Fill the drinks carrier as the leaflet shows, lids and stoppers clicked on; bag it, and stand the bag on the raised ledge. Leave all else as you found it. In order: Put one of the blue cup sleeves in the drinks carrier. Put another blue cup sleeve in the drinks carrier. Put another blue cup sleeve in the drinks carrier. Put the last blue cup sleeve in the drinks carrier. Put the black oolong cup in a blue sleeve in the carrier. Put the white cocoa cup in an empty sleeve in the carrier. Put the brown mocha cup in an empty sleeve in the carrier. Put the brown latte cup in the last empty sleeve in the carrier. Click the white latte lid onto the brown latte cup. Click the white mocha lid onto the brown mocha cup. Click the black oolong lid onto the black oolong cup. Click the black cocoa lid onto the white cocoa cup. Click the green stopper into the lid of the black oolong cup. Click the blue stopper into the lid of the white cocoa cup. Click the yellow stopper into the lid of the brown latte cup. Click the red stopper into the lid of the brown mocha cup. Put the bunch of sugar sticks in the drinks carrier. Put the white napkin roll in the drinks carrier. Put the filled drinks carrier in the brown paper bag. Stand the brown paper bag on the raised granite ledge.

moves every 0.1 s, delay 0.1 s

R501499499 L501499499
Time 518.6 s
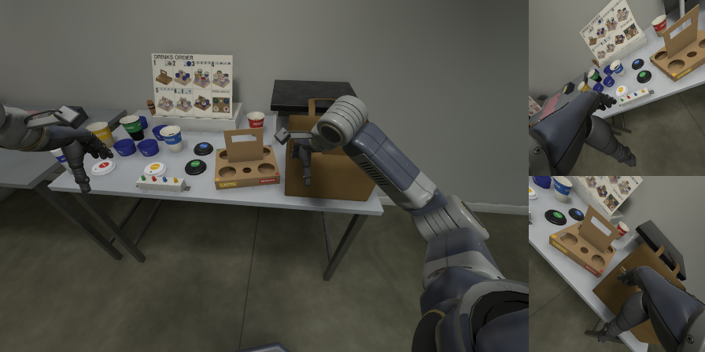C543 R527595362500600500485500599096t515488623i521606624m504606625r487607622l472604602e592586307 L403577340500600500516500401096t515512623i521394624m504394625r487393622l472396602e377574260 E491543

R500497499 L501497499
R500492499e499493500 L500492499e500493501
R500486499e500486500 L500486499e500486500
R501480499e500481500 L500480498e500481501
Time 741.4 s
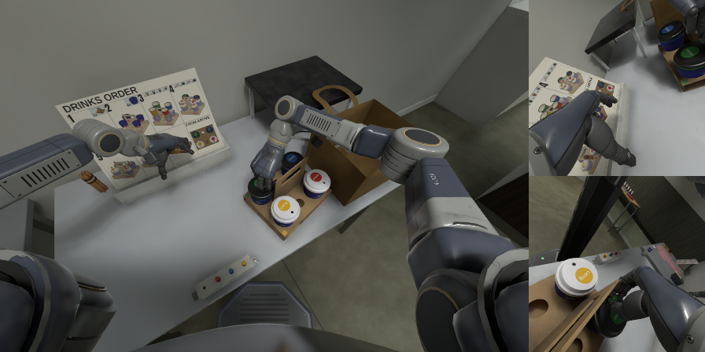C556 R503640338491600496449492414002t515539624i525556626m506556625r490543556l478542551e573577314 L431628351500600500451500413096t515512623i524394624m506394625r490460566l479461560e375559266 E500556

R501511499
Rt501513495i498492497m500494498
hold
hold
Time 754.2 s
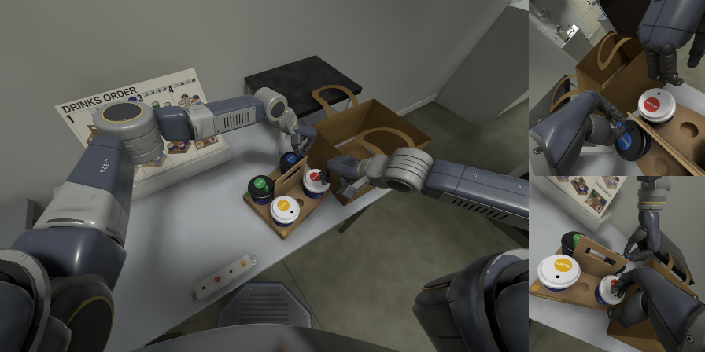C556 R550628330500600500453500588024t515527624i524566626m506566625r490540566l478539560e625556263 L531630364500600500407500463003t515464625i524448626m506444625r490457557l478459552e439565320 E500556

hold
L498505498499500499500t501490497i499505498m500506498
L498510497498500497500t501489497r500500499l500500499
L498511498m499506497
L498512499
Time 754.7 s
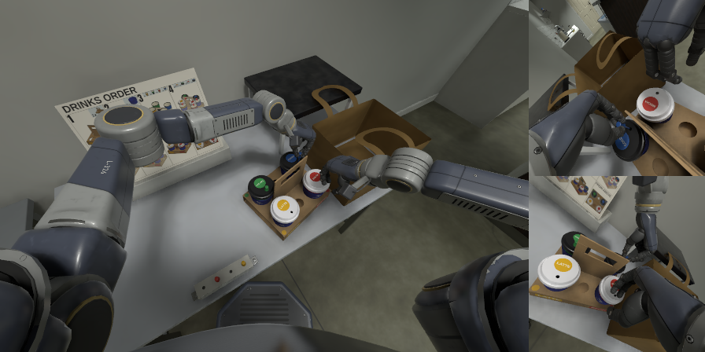C556 R550628330500600500453500588024t515527624i524566626m506566625r490540566l478539560e625556263 L531632364502600498407501463003t515464625i524448626m507444626r490457557l478459552e438568320 E500556

L499516499
L499520499
L499520499
L499518498
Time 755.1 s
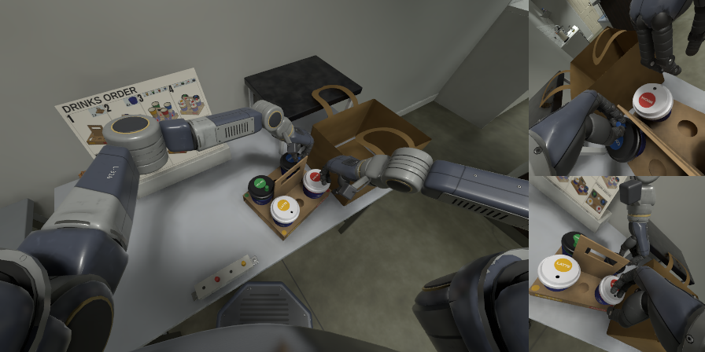C556 R550628330500600500453500588024t515527624i524566626m506566625r490540566l478539560e625556263 L531639364502600497407501463002t515463625i524448626m506444625r490457556l478459551e439573319 E500556

L499511498
L497509498t501488496i498505498l500499500
Lt501487495m500506498
Lt502485495i498506498m500507498
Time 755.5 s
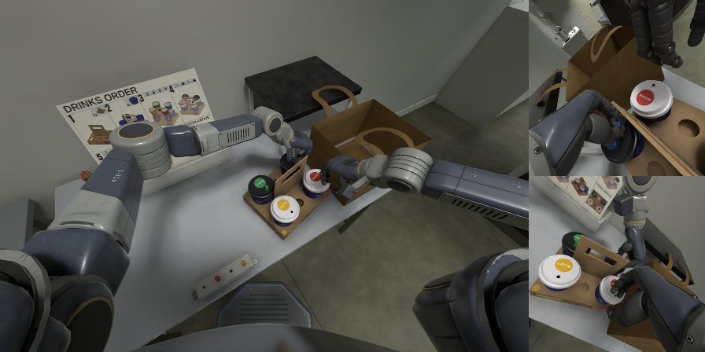C556 R550628330500600500453500588024t515527624i524566626m506566625r490540566l478539560e625556264 L532642365503600498407502463001t515463625i524449626m505444624r490457556l478459551e440575319 E500556

hold
Lt501489496i499504498m500505498
L498504498t500496499i500501499m500502499e502497501
L498499498500500500500t500501500i500499500m500499500
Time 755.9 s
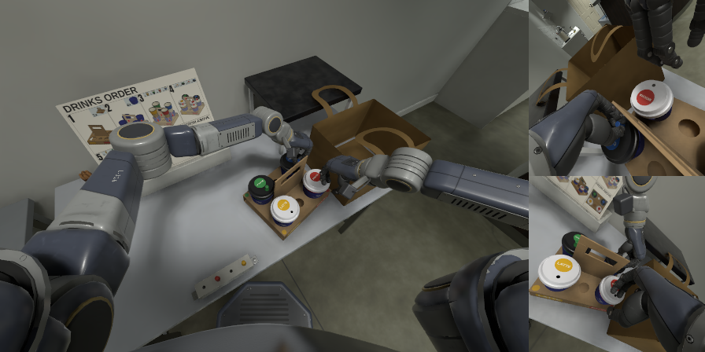C556 R550629330500600500453500588024t515527624i524566626m506566625r490540566l478539560e625556264 L532642365503600498407502463001t515463624i524449626m505445624r490457556l478458551e440575319 E500556

L499487499t500502500i500498500m500498500
L499474499t500503500i500497500m500497500
L499463498t500504500i500496500m500496500
L498459496t500510500i500484500m500489500r500502503l501502502e494476503
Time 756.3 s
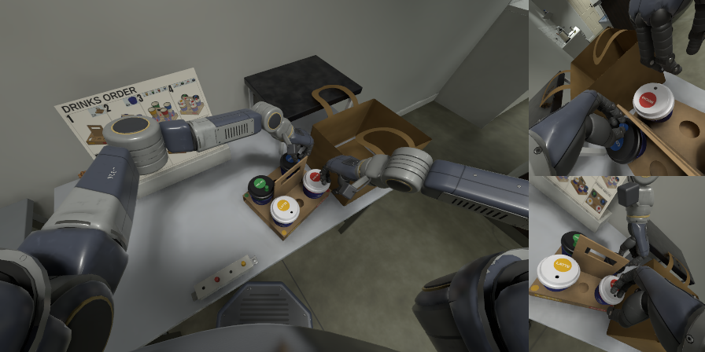C556 R550629330500600500453500588024t515527624i524566626m506566625r490540566l478539560e625556263 L531637364503600498407502463006t515466624i524447625m505442624r490457556l478458551e439571319 E500556

L495456491500502500500t500508500i500486500m501492501r500503504l500501503e491476502
L490459483500505500500i499491500m501495501r500502507l500501504e483479499
L482474472500508500500l500501503e475488496
L475490460500511500500m500499500r500500504l500500502e467495492
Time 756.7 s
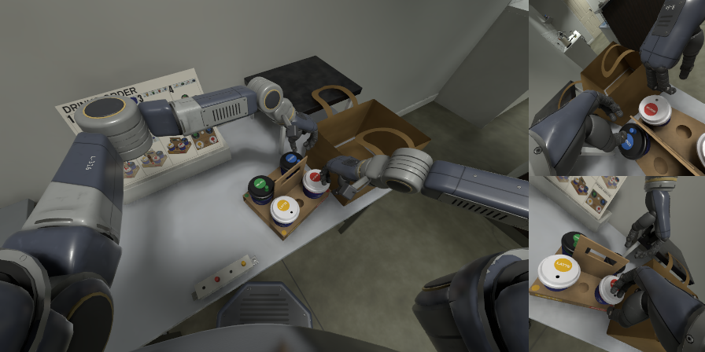C556 R550629330500600500453500588024t515527624i524566626m506566625r490540566l478539560e625556263 L529619360503600499406503466027t515474624i524432625m506433625r490460561l478459554e433561319 E500556

L473498455500512500500l501502503
L473500454500512501500r500500502l501501503
L473500454500513501500
L474501455500513500500l500500502e471504485
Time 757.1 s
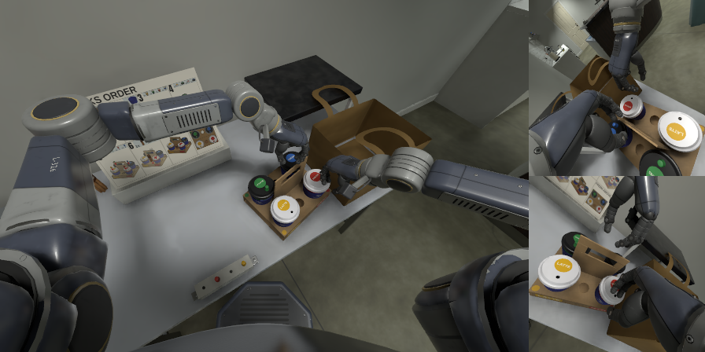C556 R550628330500600500453500588024t515527624i524566626m506566625r490540566l478539560e625556263 L519616342503600499402502483028t515475624i523432626m506432625r490460565l479461558e418560315 E500556

L474504455499513500500l500500501e472503484
L474508455499513501500e476507484
L475513456500513501500e477511483
L475519458500514500500e479513482
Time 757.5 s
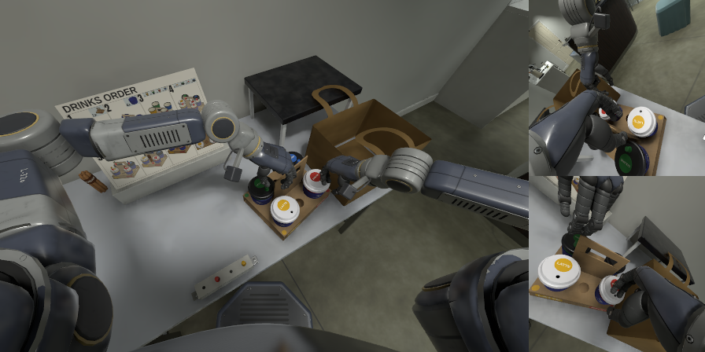C556 R550629330500600500453500588024t515527624i524566626m506566625r490540566l478539560e625556263 L507618323502600499400502503028t515475624i523432626m506432625r490460566l479461560e405562308 E500556

L477525461500514500500
L479529463500513501500
L480533465500513501500
L481535467500512501500e488516484
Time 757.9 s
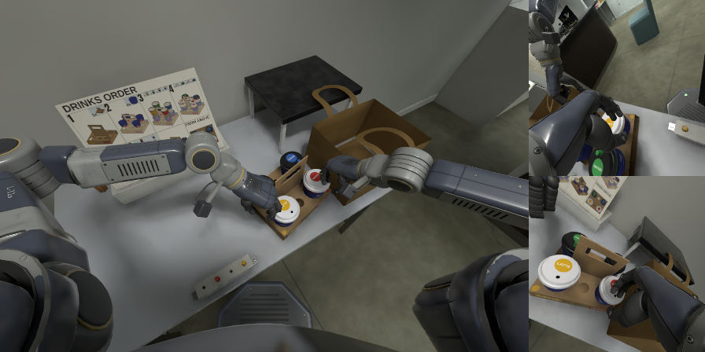C556 R550628330500600500453500588024t515527624i524566626m506566625r490540566l478539560e625556263 L497628306501600500403501523028t515475624i523432626m506432625r490460566l479461560e396568300 E500556

L481535468500512501500e490514485
L481535468500513500500e492513486
L481536468500513500500
L483533471500511501500
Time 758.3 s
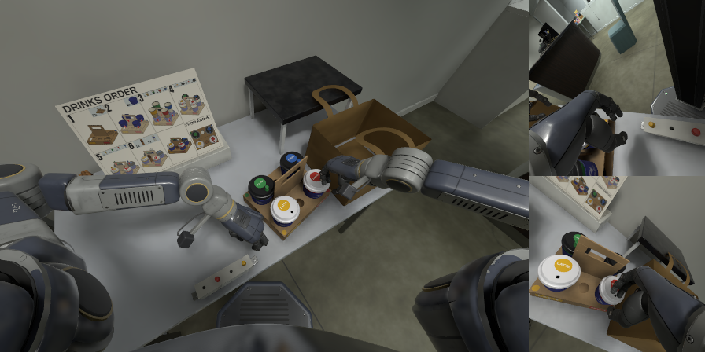C556 R550628330500600500453500588024t515527624i524566626m506566625r490540566l478539560e625556263 L488644291500600500409501542028t515475624i523432626m506432625r490460566l479461560e392575293 E500556

L490520482500507501500
L497506494
L499500499500500500500
hold
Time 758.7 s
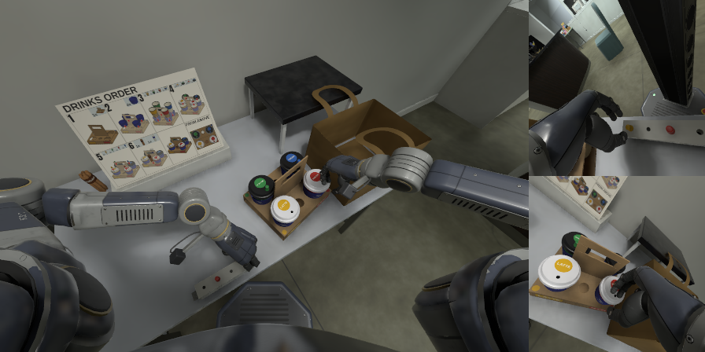C556 R550628330500600500453500588024t515527624i524566626m506566625r490540566l478539560e625556264 L483654284500600500414500552028t515475624i523432626m506432625r490460566l479461560e390579290 E500556

hold
L502511499
L503523499
L502524499
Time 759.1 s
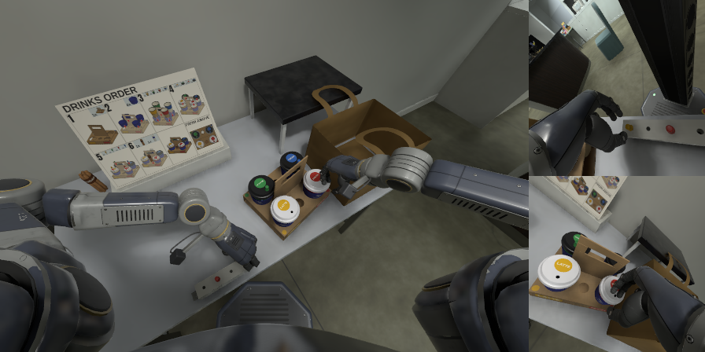C556 R550628330500600500453500588024t515527624i524566626m506566625r490540566l478539560e625556263 L484656284500600500414500551028t515475624i523432626m506432625r490460566l479461560e391580289 E500556

L500519499
L500511499
hold
hold
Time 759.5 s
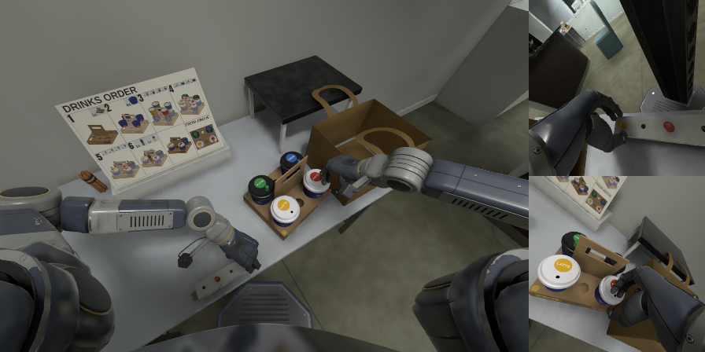C556 R550628330500600500453500588024t515527624i524566626m506566625r490540566l478539560e625556263 L484664284500600500414500551028t515475624i523432626m506432625r490460566l479461560e393585289 E500556

hold
Lt500495500i500506500m500505500
hold
Lt500495500i500506500m500505500
Lt500496500i500506500m500505500
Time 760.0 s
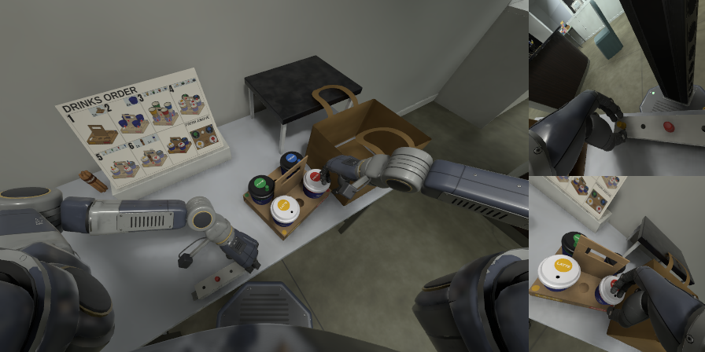C556 R550628330500600500453500588024t515527624i524566626m506566625r490540566l478539560e625556263 L484664284500600500414500551021t515472624i524437626m506435625r490460566l479461560e393585289 E500556

Lt500496500i500506500m500505500
Lt500496500i500506500m500505500
Lt500495500i500506500m500505500
Lt500495500i500506500m500505500
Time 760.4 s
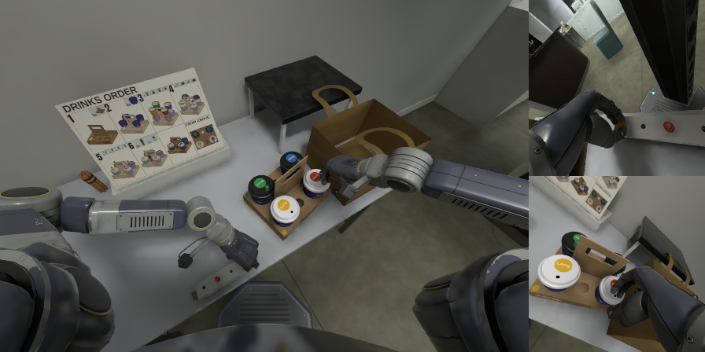C556 R550628330500600500453500588024t515527624i524566626m506566625r490540566l478539560e625556263 L484664284500600500414500551009t515467624i524443626m506441625r490460566l479461560e393585289 E500556

Lt500500499i500502499m500505500
Lt500497499i499504498m500501499
Lt501492498i499505498m500502498r500500499l500500499
Lt502486496i499504498m500503498r500500497l501500497
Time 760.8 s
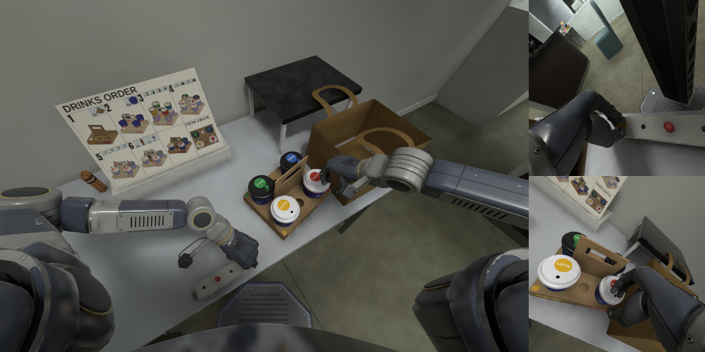C556 R550628330500600500453500588024t515527624i524566626m506566625r490540566l478539560e625556263 L484664284500600500414500551005t515467625i524448626m506446626r490460566l479461560e393585289 E500556

Lt502489497i500502499m500502499
Lr500500497l501499497
Lm500503499r500500497
Lr500500497l500500498
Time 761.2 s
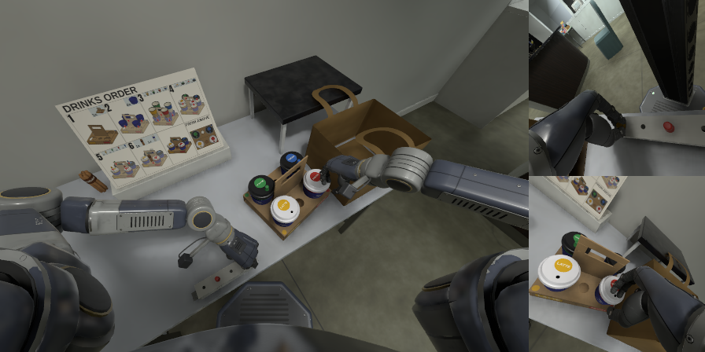C556 R550628330500600500453500588024t515527624i524566626m506566625r490540566l478539560e625556264 L484664284500600500414500551003t514465625i524449626m506445625r490460563l479461556e393585289 E500556

L500494500r500500497l500500498e500495503
L500483499e498489504
L500474499e496485504
L499472499t503491498m499504498r499499499l500499499
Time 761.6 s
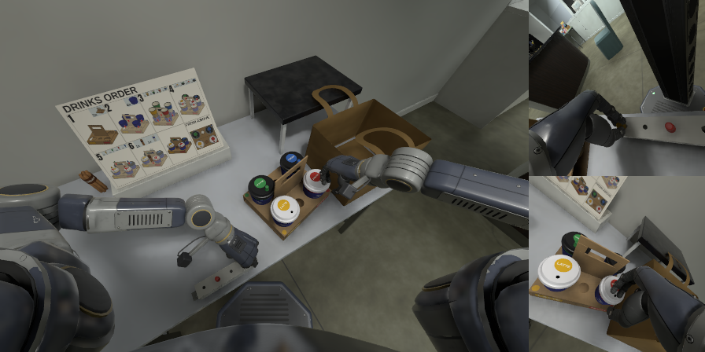C556 R550628330500600500453500588024t515527624i524566626m506566625r490540566l478539560e625556263 L484661284500600500414500551003t514465624i524450626m507445626r490460559l479460554e392583290 E500556

L500471499
L502469501
L509467506500501500500i499500499r500499499l500499499
L518465515500502500500e514487522
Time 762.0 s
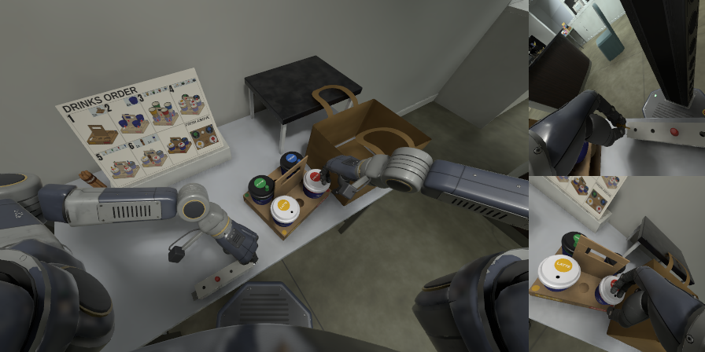C556 R550628330500600500453500588024t515527624i524566626m506566625r490540566l478539560e625556263 L485648284500600500414500551002t514465625i524450626m506445625r490459559l478459553e390576291 E500556

L524466522500503500500t504489497i499501499m500505498r500499499e523486529
L528468525500503500500t504488496r500499499l500500499
L532473527500503500500m500505497r500499498
L534480529500503500500t503491497i500501499m500504498r500499499
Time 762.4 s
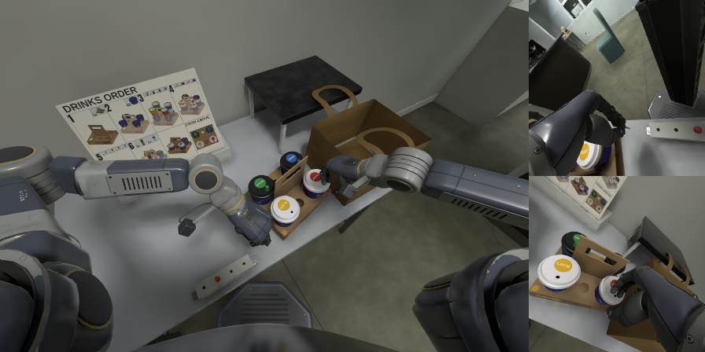C556 R550628330500600500453500588024t515527624i524566626m506566625r490540566l478539560e625556263 L495633293500600500416500555002t514465625i523450626m506445625r490458557l478459552e399571302 E500556

L535488531500503500500i500501499e539497526
L536495533500503500500t503490497e541498523
L536502533501503500500t503488497i499501499e542503519
L535509531501503499500i499502499m500505498e543506515
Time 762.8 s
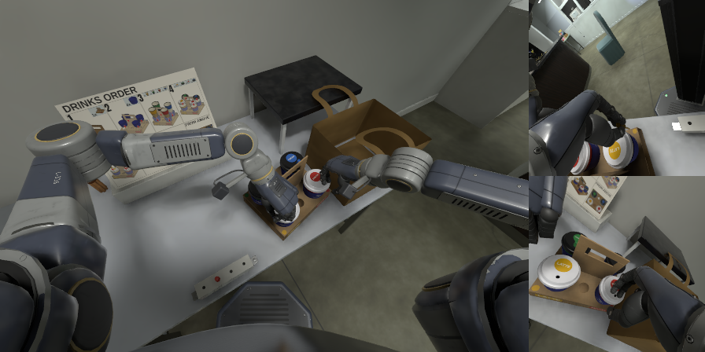C556 R550628330500600500453500588024t515527624i524566626m506566625r490540566l478539560e625556263 L511627307499600499419500559002t514465624i524450626m506445625r490457556l478459551e416569313 E500556

L526510522500503499500m500505497
L511505510
hold
hold
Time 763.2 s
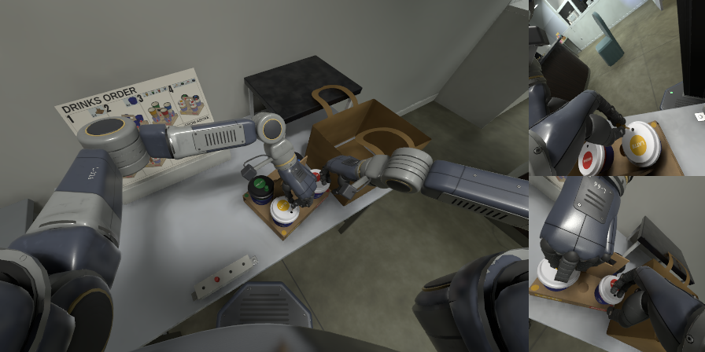C556 R550629330500600500453500588024t515527624i524566626m506566625r490540566l478539560e625556263 L522630317499600499422500562002t514465625i524450626m506445625r490457556l478459551e429572317 E500556

hold
hold
hold
hold
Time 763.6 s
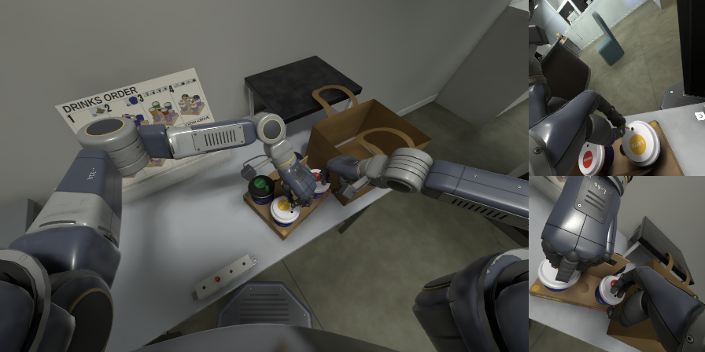C556 R550629330500600500453500588024t515527624i524566626m506566625r490540566l478539560e625556263 L522630317500600500421500562002t514465625i524450626m506445625r490457556l478459551e429572317 E500556

hold
hold
L498504497502500500500t504484494i499503498m500507497
L499509496503500500500
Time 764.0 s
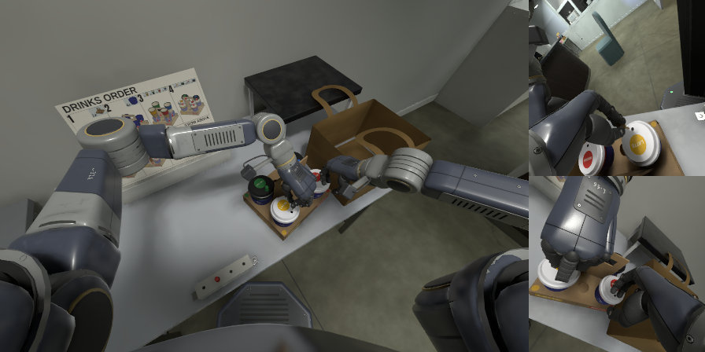C556 R550629330500600500453500588024t515527624i524566626m506566625r490540566l478539560e625556263 L522630317500600500421500562002t514465625i524450626m506445625r490457556l478459551e429572317 E500556

L499512497t504484494i499504498
L499512498m499508496
L499516499
L499520499
